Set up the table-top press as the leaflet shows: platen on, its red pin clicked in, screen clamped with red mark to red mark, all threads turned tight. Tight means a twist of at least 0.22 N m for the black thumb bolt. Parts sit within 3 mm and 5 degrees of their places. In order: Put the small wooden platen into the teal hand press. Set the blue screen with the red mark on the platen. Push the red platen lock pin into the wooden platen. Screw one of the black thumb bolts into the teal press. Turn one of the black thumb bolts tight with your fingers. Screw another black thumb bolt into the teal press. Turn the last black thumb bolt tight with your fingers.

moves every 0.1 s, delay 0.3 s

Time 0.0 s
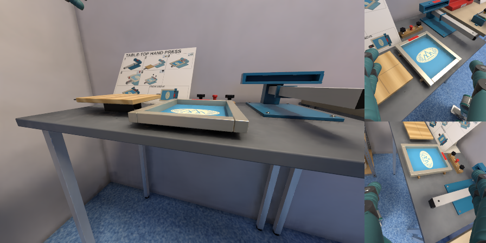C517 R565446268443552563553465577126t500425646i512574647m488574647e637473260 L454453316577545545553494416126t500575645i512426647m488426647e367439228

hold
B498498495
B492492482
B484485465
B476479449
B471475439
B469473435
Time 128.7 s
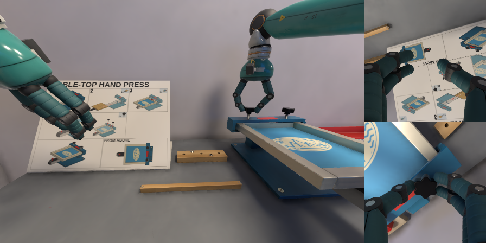C517 R558518355500600500414500550028t500476645i512520646m488523646e593473289 L448519306509588546405494529034t500526645i512475646m488475646e375480249

R500500502500441500500t500494500
R499500501501441500500t500497500
R500500501501440500500
R500500500501440500500t500501500
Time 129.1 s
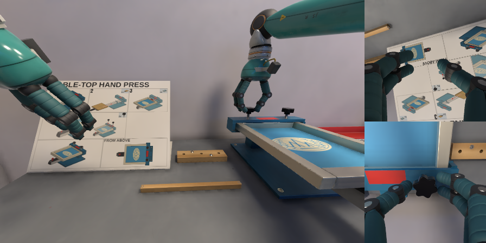C517 R558518355500600500405500467039t500470645i512526646m488527646e592472290 L448518306509588546405494529034t500526645i512475646m488475646e375480249

R499500500501441500500
R499500501501441500500
R499500501501441500500
R499500500501440499500
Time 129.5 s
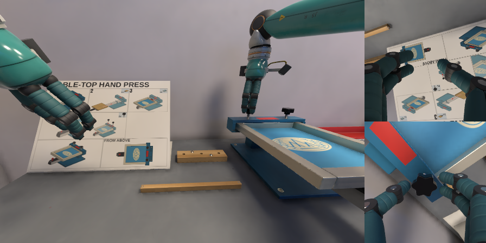C517 R558518355499600500466500406041t500470645i512528646m488529646e592471290 L448518306509588546405494529034t500526645i512475646m488475646e375480249

R499500499501440499500
R499500499500440500500
R499500499500441500500
R499500499501441500500
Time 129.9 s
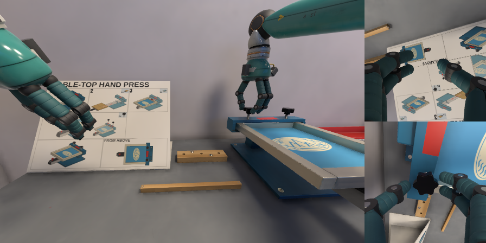C517 R557518355500600500552500415041t500470645i512528646m488529647e592470290 L448518306509588546405494529034t500526645i512475646m488475646e375480249

R500500499501441500500
R500500499500441500500
R500500499500441500500
R500500499501440500500
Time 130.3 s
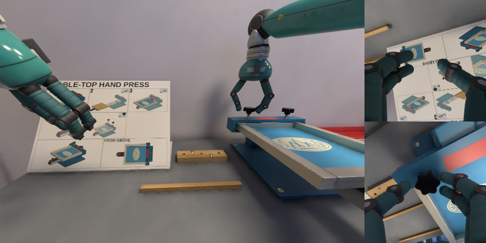C517 R557518355500600500599500487041t500470645i512528646m488529646e592470290 L448518306509588546405494529034t500526645i512475646m488475646e375480249

R500500499501440500500
R501500499500440500500i500500501
R501500500500441500500
R501500500501441500500
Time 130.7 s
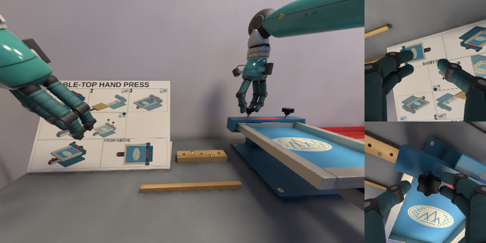C517 R557518354500600500572500569041t500470645i512528646m488529647e593469290 L448518306509588546405494529034t500526645i512475646m488475646e375480249

R501500500501441500500
R502500500500445500500t500504500i500495500m500496500
R501500500500465500500t500505500i500494499m500495500
R500500500500487500500t500505500i500494499
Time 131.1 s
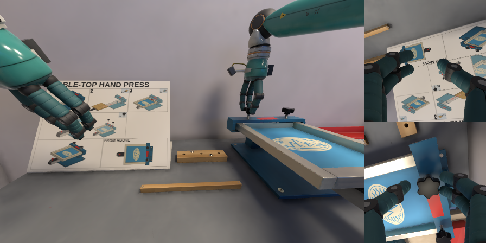C517 R557518354500600501492499600042t500470645i512529647m488529647e593469289 L448518306509588546405494529034t500526645i512475646m488475646e375480249

Rt500505500i500494500m500495500
Rt500505500m500501500
Rt500505500i500499500m500501500
Rt500505499i500496499m500495499
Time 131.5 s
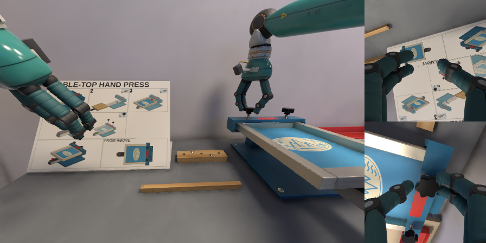C517 R558518355500600500462500592031t500476645i512523646m488525647e593469289 L448518306509588546405494529034t500526645i512475646m488475646e375480249

Rt500515494i500487495m500485496
Rt500521490i500481493m500479493
Rm500481494
Rt500521491i500482494m500481494
hold
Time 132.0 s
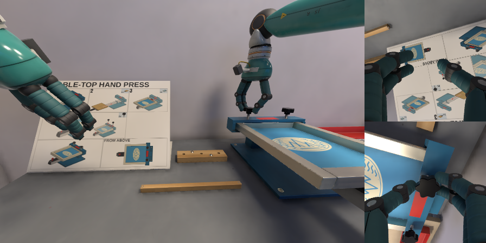C517 R558518354500600500462500593026t500479645i512521646m488524646e593469289 L448519306509588546405494529034t500526645i512475646m488475646e375480249

hold
R500500499500524500500
R499500499499549500500
R499500500499559500500t500522490i500482493m500480493
R499500499499560500500t500525489i500479492m500477492
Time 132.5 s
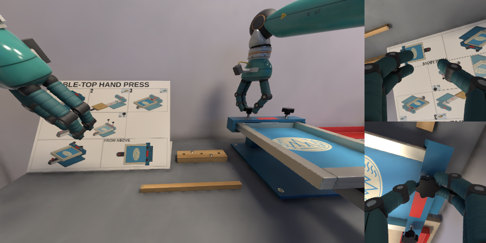C517 R557518354500600501475499597025t500479645i512520646m488523646e594469289 L448518306509588546405494529034t500526645i512475646m488475646e375480249

R500500499499560500500t500528487i500477491m500475491
R500500499499560500500t500528486i500475490m500474490
R500500498499560500500
R500500498499560500500
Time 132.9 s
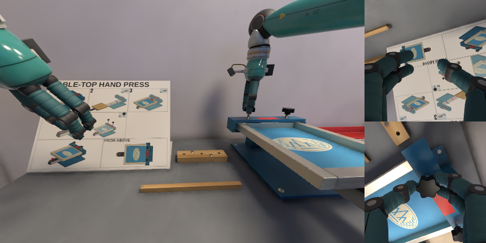C517 R557518355500600501559499581025t500480645i512520646m488524646e593469289 L448519306509588546405494529034t500526645i512475646m488475646e375480249

R500500498498560501500
R500499497498560501500e499505501
R500499497499560500500
R499500496499560500500
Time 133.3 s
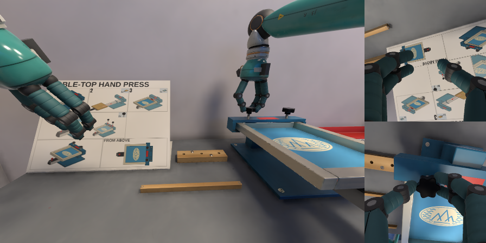C517 R557519356500600501600500505024t500480645i512520646m488523646e592469290 L448519306509588546405494529034t500526645i512475646m488475646e375480249

R499499496499560501500
R498499496499560501500
R498500497499560501500
R497500497499559501500t500530485i500478491m500476491
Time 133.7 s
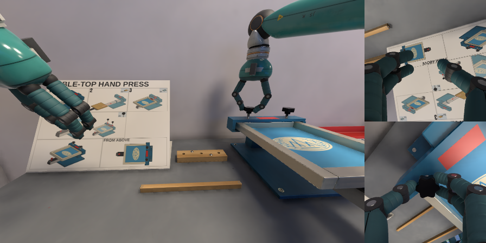C517 R558518356500600500566500425024t500479645i512519646m488522646e592470290 L448518306509588546405494529034t500526645i512475646m488475646e375480249

R497499497499559501500
R497499497499560501500
R497499498499560501500
R497499498499559500500
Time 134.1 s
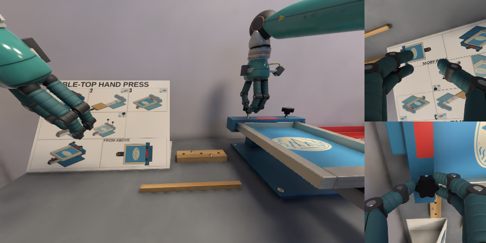C517 R558518356500600500483500401024t500479645i512519646m488522646e592471290 L448518306509588546405494529034t500526645i512475646m488475646e375480249

R496499498500559500500
R497500499500560500500
R497499499500560501500
R497499499500560501500
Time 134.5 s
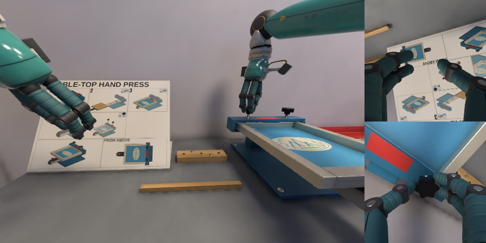C517 R559519355500600500413500451024t500479645i512519646m488522646e593471290 L448518306509588546405494529034t500526645i512475646m488475646e375480249

R497500499499560501500
R498499500499555500500t500523490i500483494m500482494
R498499500500534500500t500508497i500494498m500493498
R499500500500507500500t500499500i500501500m500501500
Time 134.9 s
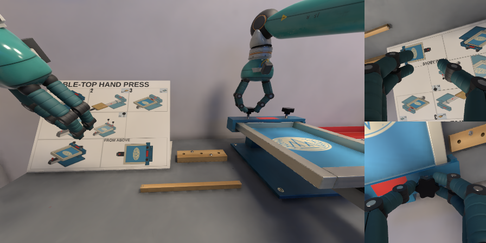C517 R558519355500600500407500537024t500479645i512519646m488522646e593472289 L448518306509588546405494529034t500526645i512475646m488475646e375480249

R500500500500477500500t500498500i500502500m500502500
R500500501501454500500t500497500i500503500m500503500
R500500501501444500500t500497500i500504500m500504500
R500500501500441500500t500495500i500507500m500505500
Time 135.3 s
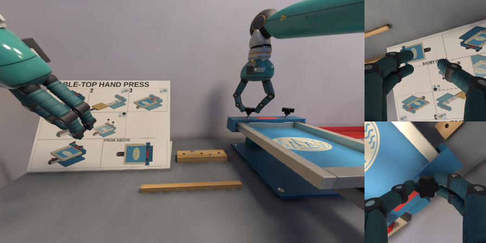C517 R558518355500600500414500551029t500476645i512521646m488524647e593472290 L448518306509588546405494529034t500526645i512475646m488475646e375480249

R500500501500440500500m500503500
R500500501501440500500
R500500501501441500500t500499500
R499500501501441500500
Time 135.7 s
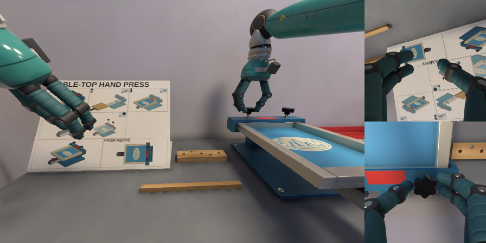C517 R558519355500600500405500467039t500471645i512526646m488528647e593471290 L448518306509588546405494529034t500526645i512475646m488475646e375480249

R499500501501440500500
R499500500501440499500
R499500500501441499500
R499500500500441500500
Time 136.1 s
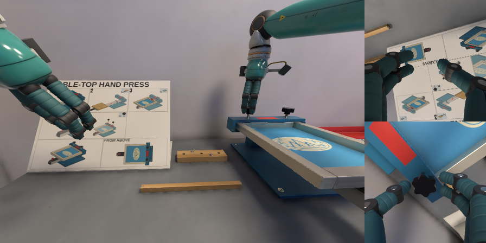C517 R558519355499600500466500406041t500470645i512528646m488529647e592471290 L448518306509588546405494529034t500526645i512475646m488475646e375480249

R499500500500440500500
R499500499501440500500
R499499499501440500500
R499500499500441500500
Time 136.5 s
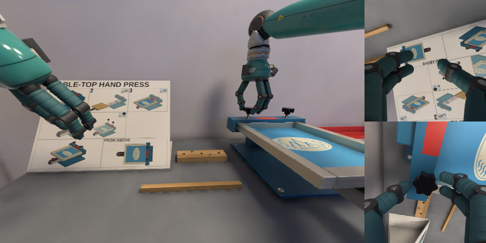C517 R557519355500600500552500414041t500470645i512528646m488529647e592470290 L448518306509588546405494529034t500526645i512475646m488475646e375480249

R499500499500441500500
R500500499501440500500
R501500499501441500500
R501500499501441500500
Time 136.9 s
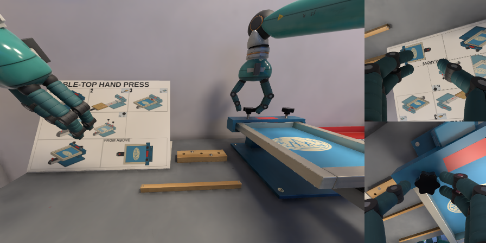C517 R557519355500600499599500487041t500470645i512528646m488529647e592470290 L448518306509588546405494529034t500526645i512475646m488475646e375480249

R500500499500441500500
R501500499500440500500
R501500499501440500500
R501500500501440500500
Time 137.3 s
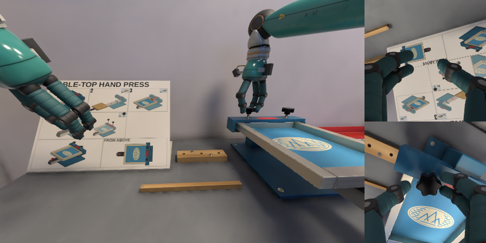C517 R557519355500600500573500568041t500470645i512529647m488529647e593469290 L448518306509588546405494529034t500526645i512475646m488475646e375480249

R501500500500441500500
R501499500500445500500t500504500i500496500m500496500
R501500500500465500500i500495500m500495500
Rt500504500i500495500m500495500
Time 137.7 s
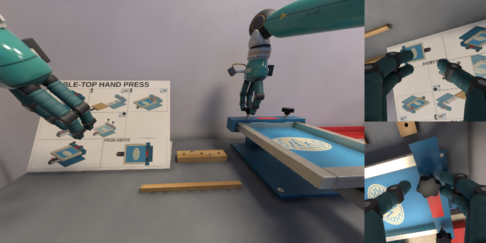C517 R557519354500600500492500600041t500470645i512529647m488529647e593469289 L448518306509588546405494529034t500526645i512475646m488475646e375480249

R499500500500498500500t500504500i500495500m500501500
Rt500504500i500499500
Rt500504500i500501500
Rt500504501i500501500
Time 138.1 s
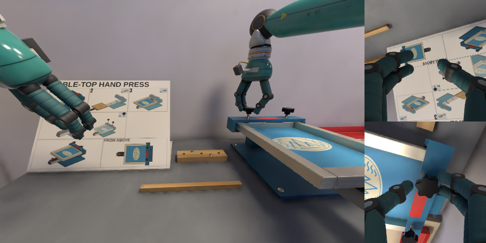C517 R558518355500600500462500592033t500475645i512524647m488526647e593469289 L448518306509588546405494529034t500526645i512475646m488475646e375480249

Rt500504501
Rt500505499i500495499m500495499
Rt500516493i500486496m500485496
Rt500526486i500477492m500476492
Rt500529484i500476491m500475491
Rt500530484i500475490m500474491
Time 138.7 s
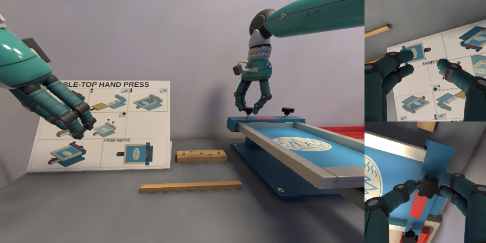C517 R557518354500600500462500592028t500480646i512523647m488527647e593469289 L448518306509588546405494529034t500526645i512475646m488475646e375480249

Rt500529485i500476491
hold
hold
R500499500500525500500
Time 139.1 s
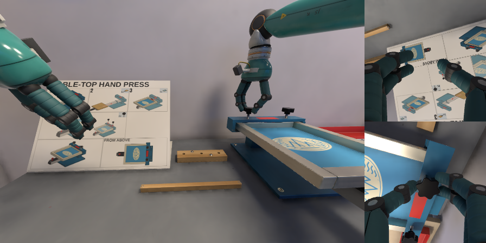C517 R557519354500600500462500592025t500481645i512522646m488526646e593469289 L448518306509588546405494529034t500526645i512475646m488475646e375480249

R500499500499550500500
R500499500499559500500
R500499500499560500500
R500499499499560500500
R500499499499560500500
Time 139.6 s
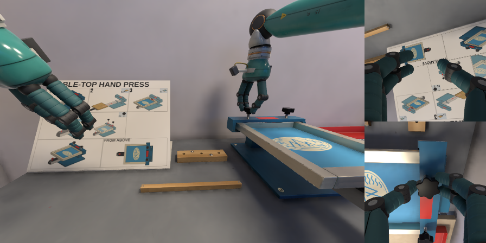C517 R557519355500600500508500600026t500481645i512522646m488526646e593469289 L448518306509588546405494529034t500526645i512475646m488475646e375480249

R500500498499560500500
R500499498499560500500
R500499497498559500500e498505501
R500499497498559501500
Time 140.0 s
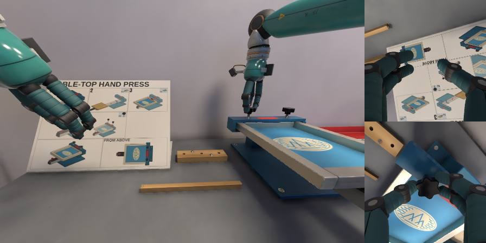C517 R557519355500600501583499556026t500481645i512522646m488526646e593469289 L448518306509588546405494529034t500526645i512475646m488475646e375480249

R500499496499560501500
R499499496499560500500
R499499496498559501500
R498499496499559501500
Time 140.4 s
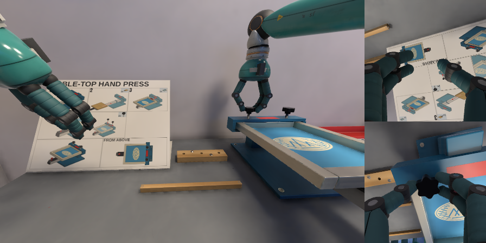C517 R557518356500600500596500471026t500481645i512522646m488525646e592470290 L448518306509588546405494529034t500526645i512475646m488475646e375480249

R498499496499560501500
R497499496499559501500
R497499496499559501500
R497499497499559501500
